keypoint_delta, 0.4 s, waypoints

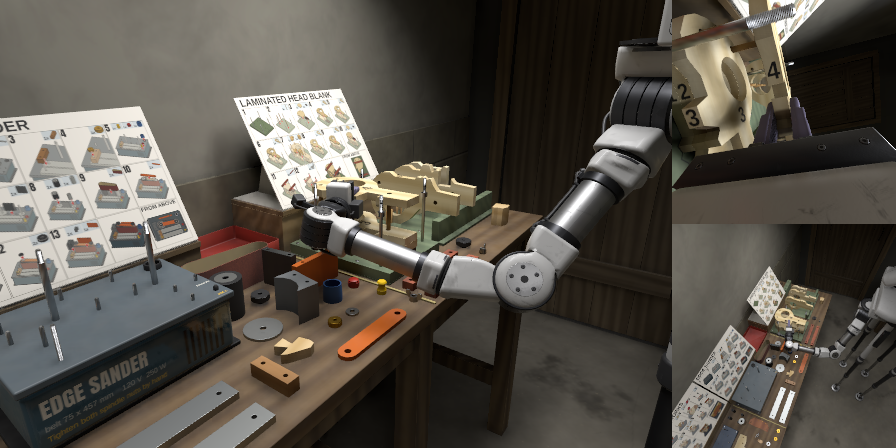R 35 288 1015, 33 0 94, 0 -100 0, 18. Base. Camera 1248, -1 33 94, 100 2 0

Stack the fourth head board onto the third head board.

R500517500500480500500516500 B500500500
